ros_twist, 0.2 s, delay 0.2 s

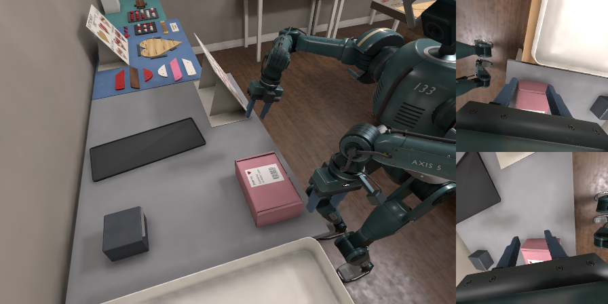R 479 -214 175, 34 0 -94, -94 -2 -34, 50. L 448 204 192, 14 -2 -99, 99 2 14, 60. Base. Camera 742 499 756, -15 -69 -71, -96 26 -5

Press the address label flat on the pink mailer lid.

finished: true
